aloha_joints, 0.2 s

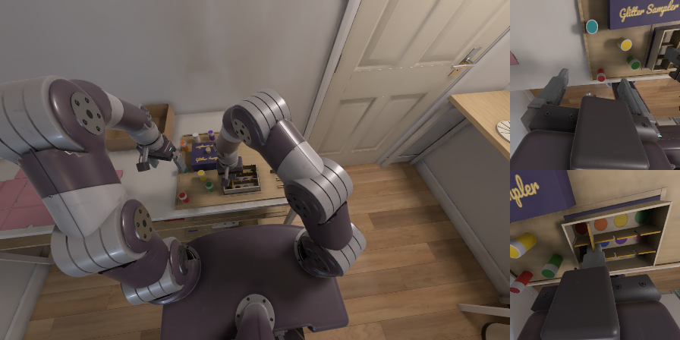R joints -34 35 22 96 -1 27 36, 399 35 51, 2 0 -100, -2 -100 0, 1. L joints 10 14 15 110 0 41 -27, 408 250 179, 1 1 -100, -30 -95 -1, 94. Torso joints 705. Base. Camera 10 -8 746, 51 -7 -86, -13 -99 0
[0.169, 0.242, 0.266, 1.917, -0.008, 0.708, -0.472, 1.00, -0.590, 0.608, 0.377, 1.669, -0.026, 0.465, 0.631, 0.01, 0.705, 0.000, 0.000, 0.000]

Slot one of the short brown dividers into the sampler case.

[0.169, 0.241, 0.266, 1.918, -0.008, 0.708, -0.472, 1.00, -0.582, 0.642, 0.380, 1.646, -0.001, 0.462, 0.600, 0.00, 0.705, 0.000, 0.000, 0.000]
